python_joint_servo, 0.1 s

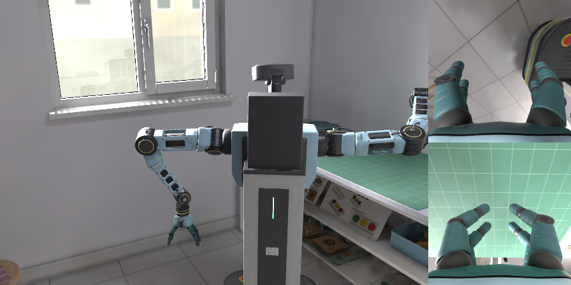R joints 77 97 -51 79 -94 116 -53, 311 -625 871, 0 0 -100, -82 -57 0, 31, tips 19 -24 131, 19 24 131, -19 24 131, -19 -24 131. L joints 55 104 -134 127 -156 32 -30, 100 394 458, 0 0 -100, 0 -100 0, 112, tips 19 66 131, 19 -66 131, -19 -66 131, -19 66 131. Torso joints 453. Base. Camera -1399 25 1365, 95 14 -28, 14 -99 -2
right.servo_j([1.349, 1.697, -0.896, 1.376, -1.633, 2.025, -0.933])
right.gripper.move(0.031)
right.move_thumb(0.019, -0.024, 0.131)
right.move_index(0.019, 0.024, 0.131)
right.move_middle(-0.019, 0.024, 0.131)
right.move_ring(-0.019, -0.024, 0.131)
left.servo_j([0.963, 1.810, -2.334, 2.223, -2.728, 0.552, -0.525])
left.gripper.move(0.112)
left.move_thumb(0.019, 0.066, 0.131)
left.move_index(0.019, -0.066, 0.131)
left.move_middle(-0.019, -0.066, 0.131)
left.move_ring(-0.019, 0.066, 0.131)
torso.move(0.453)
base.move(0.000, 0.000, 0.000)

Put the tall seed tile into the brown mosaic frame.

right.servo_j([1.349, 1.695, -0.895, 1.377, -1.634, 2.027, -0.930])
right.move_thumb(0.019, -0.024, 0.132)
right.move_index(0.019, 0.023, 0.131)
right.move_middle(-0.019, 0.023, 0.132)
right.move_ring(-0.019, -0.024, 0.132)
left.servo_j([0.962, 1.808, -2.333, 2.220, -2.724, 0.549, -0.528])
base.move(0.034, 0.018, 0.026)
